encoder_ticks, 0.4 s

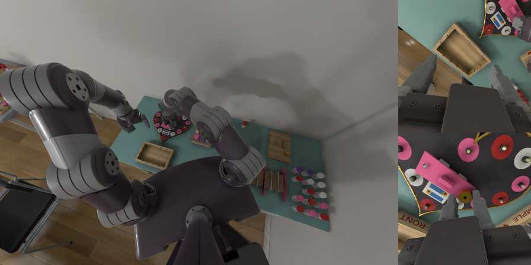R joints -25 64 24 55 0 37 10, 507 22 65, -1 0 -100, 26 -97 0, 29. L joints 0 24 16 109 0 32 0, 426 190 259, 0 0 -100, 0 -100 0, 94. Torso joints 805. Base. Head -17 63. Camera 4 -18 880, 43 -14 -89, -30 -95 0
1761,2781,2323,2669,2051,2468,2163,29,2049,2317,2225,3285,2047,2413,2048,94,805,0,0,2048,1851,2766

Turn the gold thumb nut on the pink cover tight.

1761,2784,2321,2666,2052,2472,1555,29,2049,2318,2225,3285,2047,2413,2048,94,805,0,0,2048,1851,2766
